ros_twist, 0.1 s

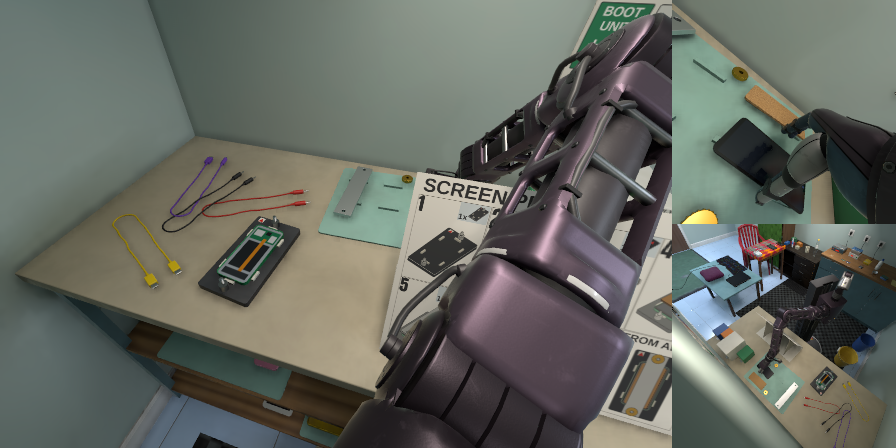R 209 -675 893, 0 -1 -100, 24 -97 1, 78, tips 12 -7 104, 20 83 106, 5 85 106, -8 34 56, -18 33 50. Base. Head -53 44. Camera 99 -67 1365, 43 -57 -70, -80 -60 0

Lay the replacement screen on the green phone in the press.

twist: {linear: {x: -0.017, y: 0.001, z: -0.037}, angular: {x: 0.30, y: 0.11, z: 0.00}}
gripper: {position: 0.078}
thumb: {thumb_x: 0.000, thumb_y: 0.000, thumb_z: 0.000}
index: {index_x: 0.000, index_y: 0.000, index_z: 0.000}
middle: {middle_x: 0.000, middle_y: 0.000, middle_z: 0.000}
ring: {ring_x: 0.000, ring_y: 0.000, ring_z: 0.000}
little: {little_x: 0.000, little_y: 0.000, little_z: 0.000}
cmd_vel: {linear: {x: 0.000, y: 0.000}, angular: {z: 0.00}}
head: {pan: 0.00, tilt: 0.00}
